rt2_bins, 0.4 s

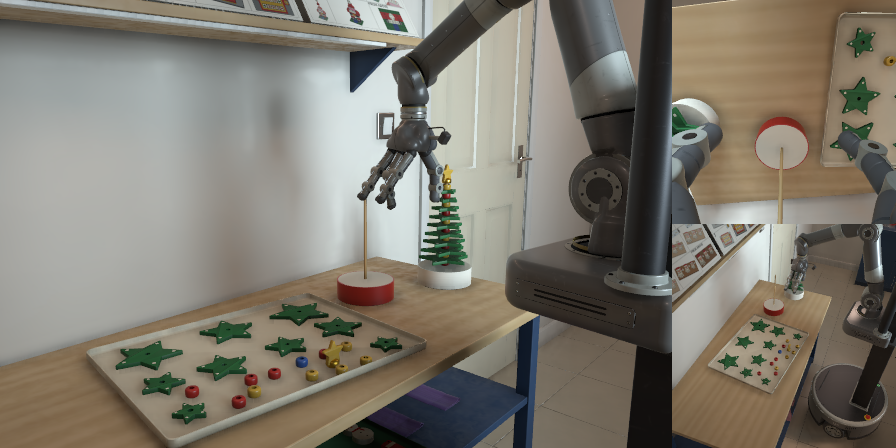R 533 -2 286, 0 0 -100, 0 100 0, 116, tips 0 -74 176, 30 125 157, 0 65 178, -30 125 157. Base. Camera -392 916 482, 78 -59 -20, -60 -80 -1

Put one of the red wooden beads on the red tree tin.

0 128 128 128 128 128 128 111 128 136 127 128 128 128 128 116 128 128 128 128 128 128 128
